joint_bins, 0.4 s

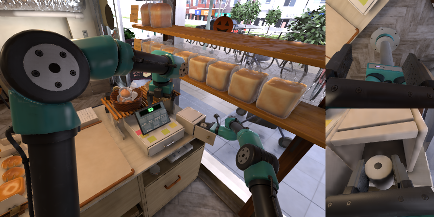R joints 0 83 31 64 55 74, 890 -13 802, 38 88 -27, 92 -39 0, 43. L joints -18 22 95 -20 70 27, 584 203 1149, 0 0 -100, 0 -100 0, 94. Camera 54 27 1518, 78 25 -58, 30 -95 0

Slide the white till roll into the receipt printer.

117 154 79 115 123 161 89 128 128 128 128 128 128 255
